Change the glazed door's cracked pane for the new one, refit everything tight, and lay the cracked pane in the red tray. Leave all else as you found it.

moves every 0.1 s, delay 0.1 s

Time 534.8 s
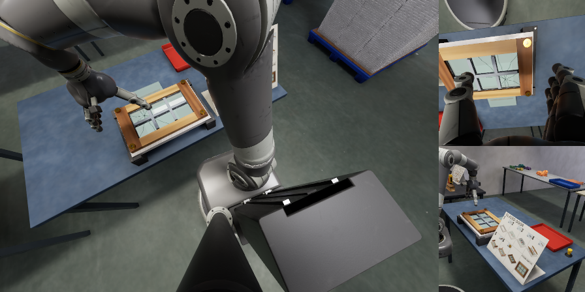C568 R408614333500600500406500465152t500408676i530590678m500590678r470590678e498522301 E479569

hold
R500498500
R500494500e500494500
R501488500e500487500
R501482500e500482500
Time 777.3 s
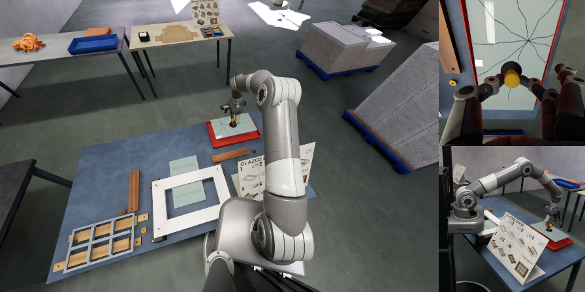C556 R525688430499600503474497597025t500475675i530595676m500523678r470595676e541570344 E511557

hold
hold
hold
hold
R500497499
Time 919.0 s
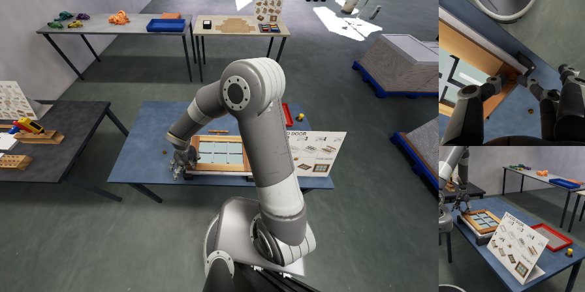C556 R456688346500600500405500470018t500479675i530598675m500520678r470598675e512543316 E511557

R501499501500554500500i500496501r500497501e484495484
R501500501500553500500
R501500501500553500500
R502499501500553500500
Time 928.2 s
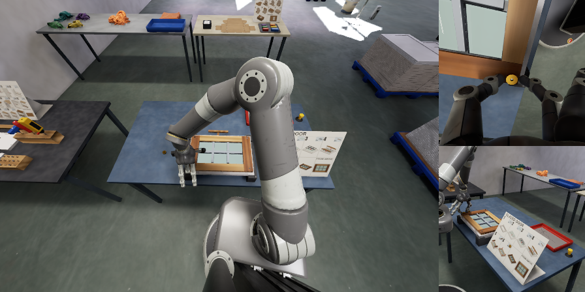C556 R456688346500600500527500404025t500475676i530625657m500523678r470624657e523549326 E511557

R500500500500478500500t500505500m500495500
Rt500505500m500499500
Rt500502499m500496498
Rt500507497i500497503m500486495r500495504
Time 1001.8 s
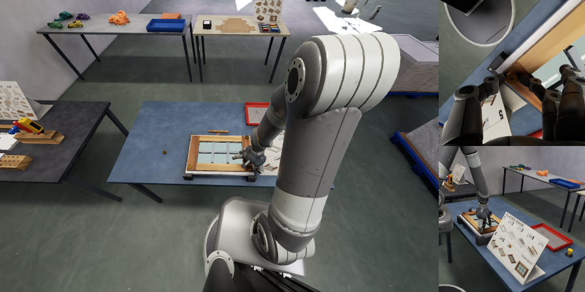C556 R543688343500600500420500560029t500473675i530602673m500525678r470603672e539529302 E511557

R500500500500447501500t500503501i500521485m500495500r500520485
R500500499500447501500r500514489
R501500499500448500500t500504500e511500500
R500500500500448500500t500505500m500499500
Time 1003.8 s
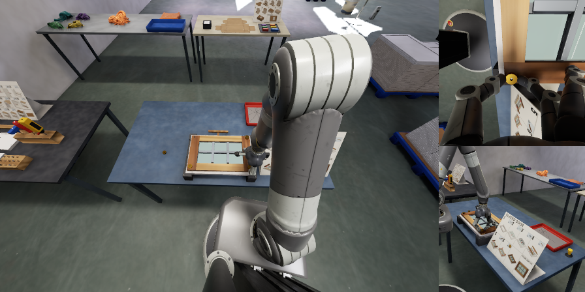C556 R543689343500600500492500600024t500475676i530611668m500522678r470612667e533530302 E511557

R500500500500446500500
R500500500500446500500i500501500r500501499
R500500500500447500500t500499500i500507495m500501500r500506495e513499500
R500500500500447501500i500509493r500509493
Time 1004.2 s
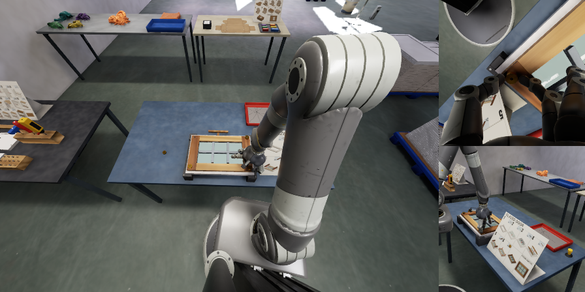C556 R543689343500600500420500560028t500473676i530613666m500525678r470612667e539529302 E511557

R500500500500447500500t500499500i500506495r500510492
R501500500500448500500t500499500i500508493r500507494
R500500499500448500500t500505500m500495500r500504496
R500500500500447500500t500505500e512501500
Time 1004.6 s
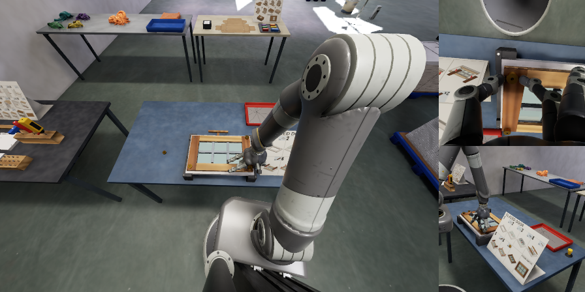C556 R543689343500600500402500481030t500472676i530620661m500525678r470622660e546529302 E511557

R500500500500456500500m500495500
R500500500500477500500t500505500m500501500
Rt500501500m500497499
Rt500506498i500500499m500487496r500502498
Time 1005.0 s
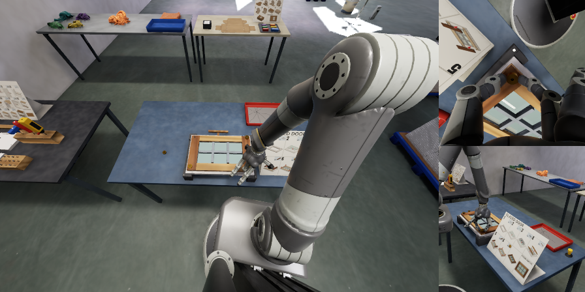C556 R543689343500600500425500434023t500478676i530622659m500523679r470620661e549530302 E511557

Rt500512495i500496503m500478491r500498501
R500500500500509500500t500515494i500493506m500474489r500495504
R501499500500530500500i500493505r500494505
R501499500500547500500t500515494i500495504r500496503
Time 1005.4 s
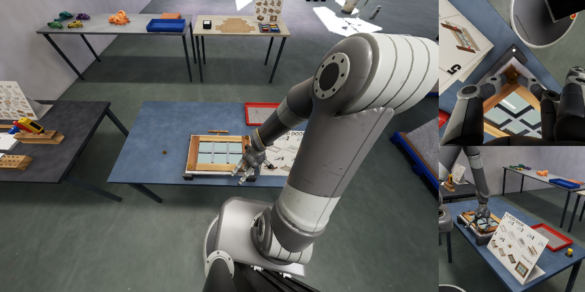C556 R543689342500600500417500444019t500479675i530615666m500521678r470614666e547529302 E511557

R500499500500553500500i500496503r500497502
R500499500500554500500i500494504r500497502
R500499500500554500500i500497502r500497502
R500499501500553500500e483500500
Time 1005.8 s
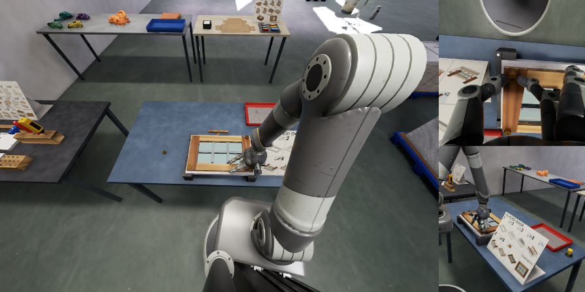C556 R543689342500600500403500523018t500479675i530608670m500521678r470610669e541529302 E511557

R500499501500553500500i500498501r500497502
R500499501500553500500
R500499501500553500500
R500499501500553500500t500509497m500485495
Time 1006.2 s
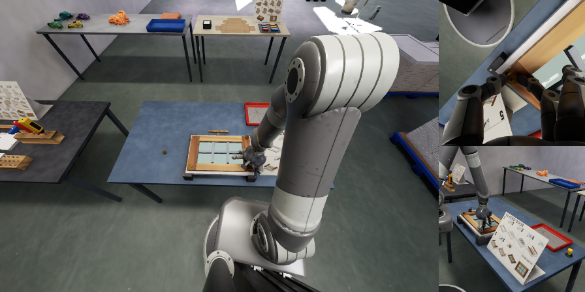C556 R543689342500600500452500588018t500479675i530606671m500520678r470607671e534530302 E511557

R500499501500553500500t500502499i500501499m500497499r500501499
R500499501500535500500t500499500m500501500
R501500501500493500500t500498500m500503500
R501500501500459500500t500497500m500504500
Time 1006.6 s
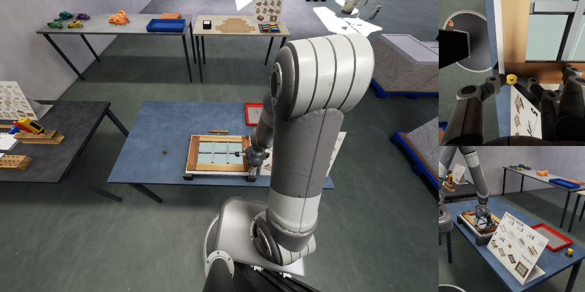C556 R543689342500600500509500600022t500476676i530606671m500521678r470607671e531530302 E511557

R501500500500447500500
R500500500500445500500e512499499
R500500500500446500500
R500500500500447500500t500499500i500509494m500501500r500508494
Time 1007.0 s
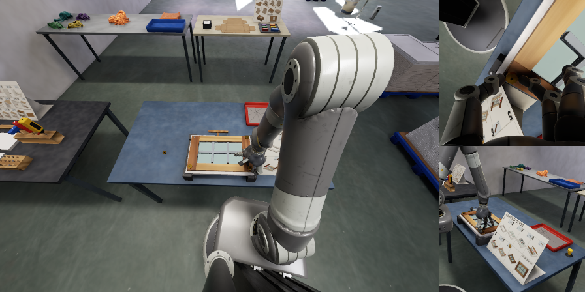C556 R543688343500600500434500575028t500474676i530606671m500525678r470607670e537529302 E511557

R500500500500447500500t500498500i500513491r500513491
R500500500500447500500t500505500i500517487m500495500r500516488
R500500500500447501500t500505500i500511491m500495500
R500500499500448501500t500505500m500495500
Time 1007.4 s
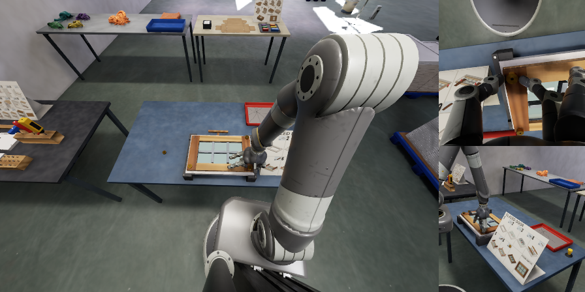C556 R543688343500600500400500501025t500475676i530621660m500523678r470622660e545529302 E511557

R501500500500448500500t500505500m500499500
R500500500500464500500t500504498i500499500m500492497r500501499
R500500500500507500500t500509496i500495505m500482493r500498502
R500500499500542500500t500515494i500493506m500474489r500494505e485499500
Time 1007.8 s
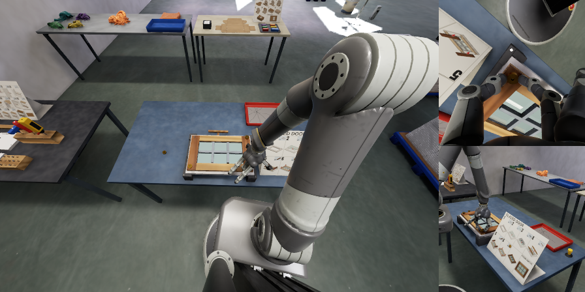C556 R543688343500600500416500446021t500478676i530623658m500522678r470623659e548530302 E511557

R500499500500553500500i500492506m500474489r500491507
R500499500500554500500i500492506m500475490r500491507
R501500500500554500500t500515494i500492506r500494504
R500500500500553500500i500492505r500497502
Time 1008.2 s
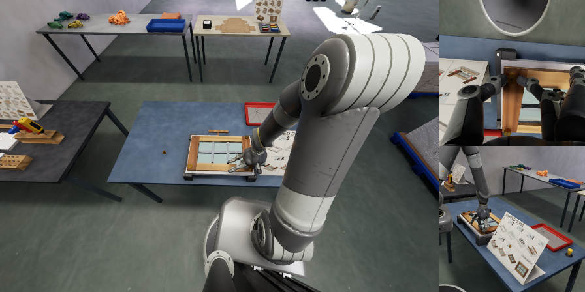C556 R543689342499600500403500523018t500479675i530614665m500520678r470611669e541529302 E511557

R500499501500553500500i500492505
R500499501500553500500i500492505r500501499
R500500501500553500500i500492505
R500500501500553500500t500509497i500496502m500485495r500502499
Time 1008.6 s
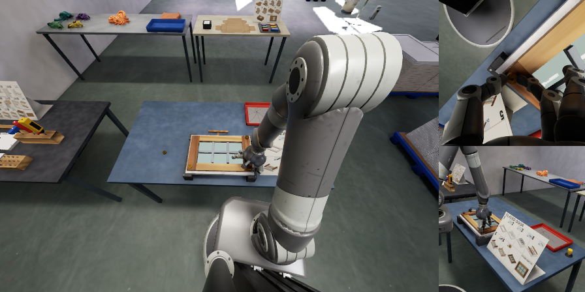C556 R543689342499600500452500588018t500479675i530605672m500520678r470605672e535530302 E511557

R500499501500553500500t500502499i500503498m500497499r500502499e480502500
R500499501500535500500t500499500i500506496m500501500
R500500501500493500500t500498500i500505497m500503500
R501500500500459500500t500497500m500504500
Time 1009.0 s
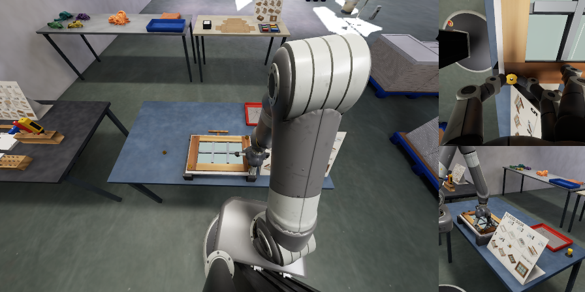C556 R543689342499600500509500600022t500476676i530606671m500521678r470605672e531530302 E511557

R501500500500447500500m500504500
R500500500500445500500
R500500500500445500500t500499500i500505497r500506496
R500500500500446500500t500498500i500511492r500508494
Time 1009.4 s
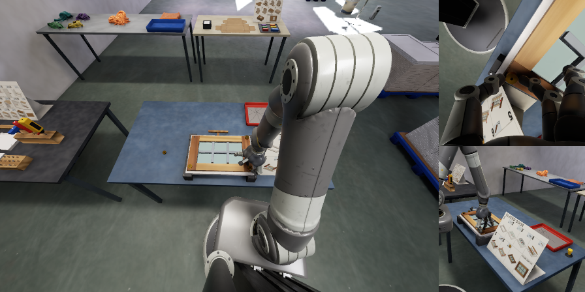C556 R543689342500600500434500575028t500474676i530607670m500525678r470606672e538529302 E511557

R500500500500447500500i500513490m500501500r500514490
R500500500500447500500i500512491r500510492
R501500500500447500500
R501500500500448501500t500505500i500505496m500495500r500510492
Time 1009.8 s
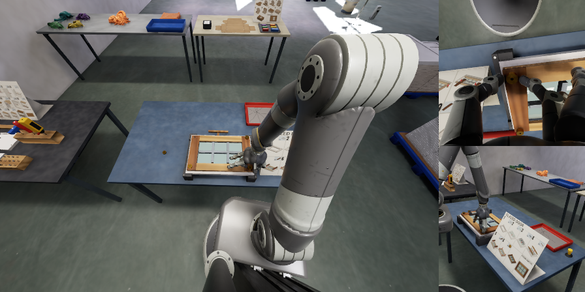C556 R543689343500600500400500501031t500472676i530622659m500526678r470615665e544529302 E511557

R500500500500448501500
R500500500500456500500t500505500m500495500e508500499
R500500500500477500500t500505500m500501500
Rt500505500m500501500
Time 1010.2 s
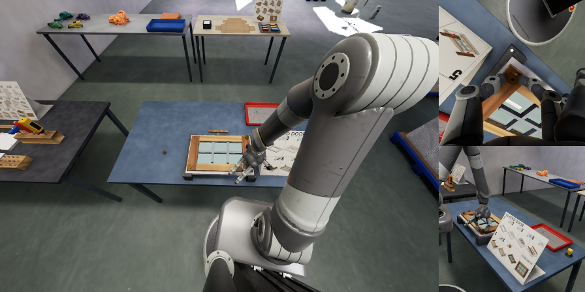C556 R543689342500600500423500436023t500477676i530624657m500523678r470622659e549530302 E511557

Rt500504498i500498502m500491497r500501499
Rt500509496i500493506m500481493r500498502
R500500499500502500500t500514493i500493506m500473489r500494505
R500499500500519500500t500514494i500492506m500476490r500492507
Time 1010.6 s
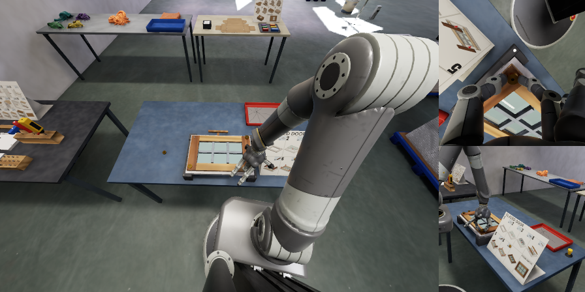C556 R543689342500600499424499435019t500479675i530621660m500521678r470620661e549530302 E511557

R500499500500540500500t500515494i500492506m500476490r500491506
R500499500500551500500i500492506r500493505
R500499500500553500500i500492505r500493505
R500500500500553500500i500492505r500492505
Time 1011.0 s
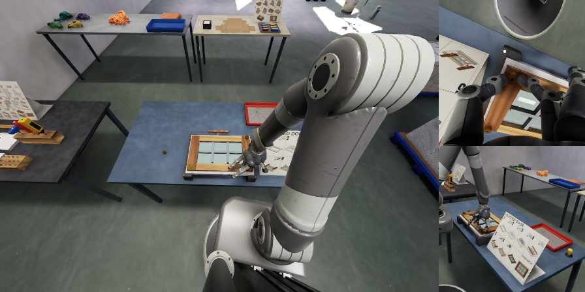C556 R543689342499600500400499492018t500480675i530612667m500521678r470611668e544529302 E511557

R500499501500553500500i500492505r500495503
R500499501500553500500i500492505r500499500
R500500501500553499500i500492504r500498501e481501500
R500499501499553500500
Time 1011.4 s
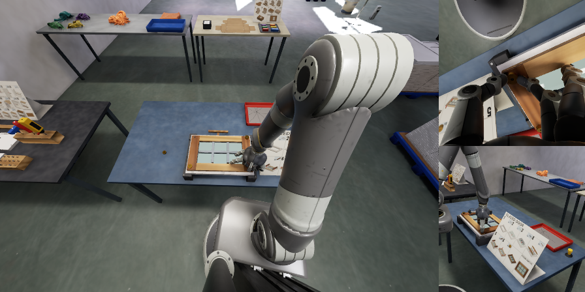C556 R543689342500600500427500568018t500479675i530602673m500521678r470605672e537529302 E511557

R500499501500553500500t500512495m500480492r500496502
R501500501500553500500t500505498i500502499m500492497r500499500
R500500501500550500500t500499500i500504499m500501500r500502499
R500499501500516500500t500499500i500503499m500502500
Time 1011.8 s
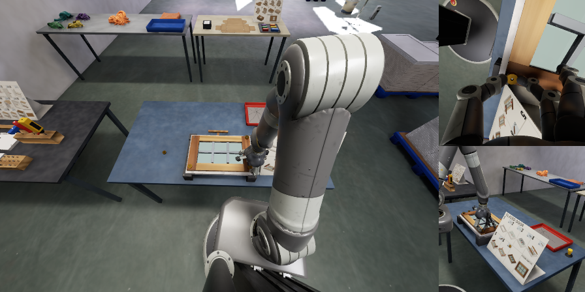C556 R543689342499600500501500600019t500478675i530599674m500520678r470601673e531530302 E511557

R501499501500472500500t500498500m500504500e504499500
R501500501500450500500t500498500m500504500
R500501500501445500500m500503500
R500500500501446500500t500499499m500501500
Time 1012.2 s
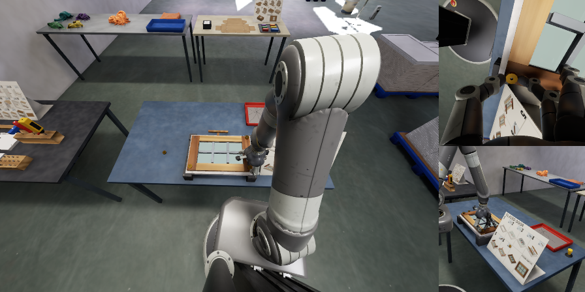C556 R543689343500600500461500592027t500475676i530601674m500524678r470604672e535530302 E511557

R501500500500447500500
R500500500500447500500t500498500i500511493r500509494
R500500500500447500500t500501501i500524483m500498500r500520485
R500500499500447500500t500503501m500496500
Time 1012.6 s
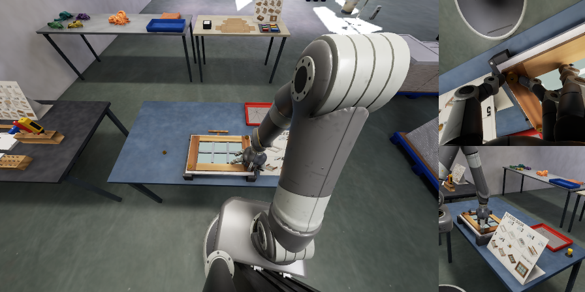C556 R543689343500600500405500533028t500474675i530606671m500525678r470609669e542529302 E511557

R500500499500447500500m500496500
R500500500500447500500t500505500m500496500
R500500500500450500500t500502500m500501500
R501500500500485500500t500505498i500499501m500492497r500499501e501500500
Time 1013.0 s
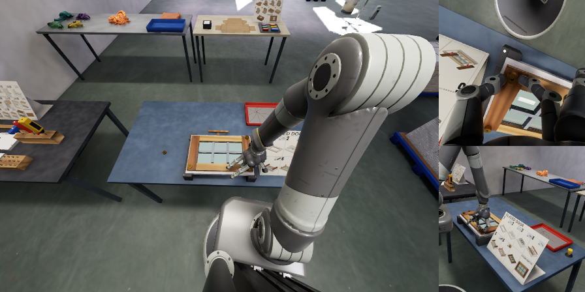C556 R543689342500600500412500452022t500477676i530624657m500523678r470624658e549530302 E511557

R500500500500529500500t500510496i500495504m500483493r500494505
R499500501500549500500t500515494i500492506m500475490r500493506
R500500501500554500500i500493506r500492506
R500499501500554500500t500515494i500492506r500492506
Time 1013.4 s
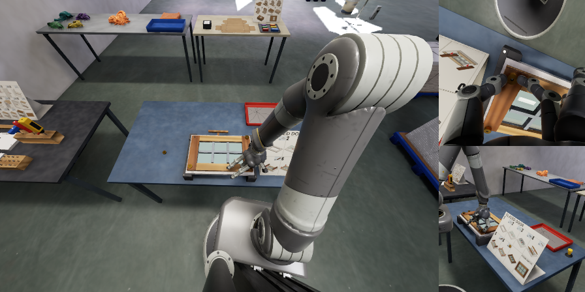C556 R543689342500600500400500491018t500479675i530618662m500521677r470619662e544529302 E511557

R500499501500554500500i500492506r500492506
R500500501500554500500i500492506r500492505
R501499501500553500500i500492505r500492505
R501499501500553500500i500493504r500492505e482501500
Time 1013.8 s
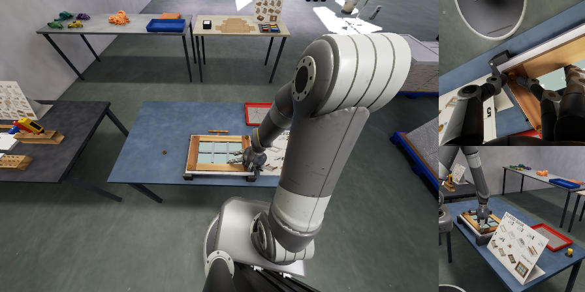C556 R543689342500600500427500568018t500479675i530610669m500520677r470609669e538529302 E511557

R501500501500553500500t500512495i500498501m500480492r500493504
R501499501500554499500t500505498i500503498m500492497r500499500
R501499501500551499500t500499500i500504498m500501500r500505497
R501500501500516500500t500498500i500503498m500502500
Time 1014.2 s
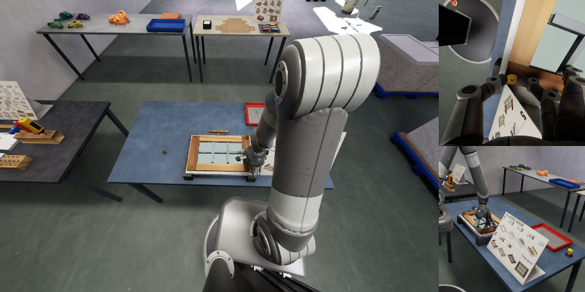C556 R543689342500600499501501600019t500478675i530607670m500520677r470603672e529530302 E511557

R501500501501472500500t500498500m500503500r500504498
R501500501501451500500t500498500m500503500
R500500500500446500500m500502500
R500500500500446500500
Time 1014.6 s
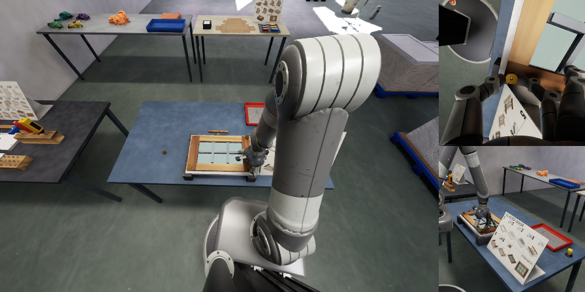C556 R543689343500600500461500592026t500475676i530609669m500524677r470608670e535530302 E511557

R500500500500447500500
R500500500500447500500t500498500i500507495m500501500r500507495
R500500500500447500500i500511492r500512492
R500500500500447500500t500498500i500512491r500513490e512500499
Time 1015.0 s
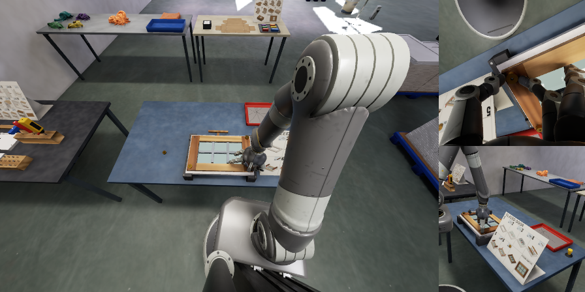C556 R543689343500600500405500532027t500474676i530612667m500525677r470611667e542529302 E511557

R500500500500448500500t500502500i500510492m500499500r500511491
R500500499500447500500t500504500m500497500
R501500500500449500500
R501500500500466500500t500504500m500497500
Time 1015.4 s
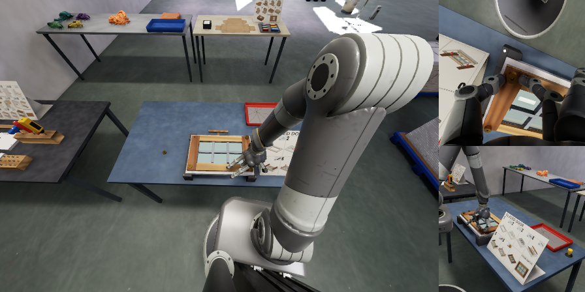C556 R543689342500600500412500452025t500475676i530624658m500524678r470624657e548529302 E511557

R500500500500488500500t500504500m500501500
Rt500504500
Rt500502499m500495499r500499501
R500500500500502500500t500507497i500497503m500486496r500494505
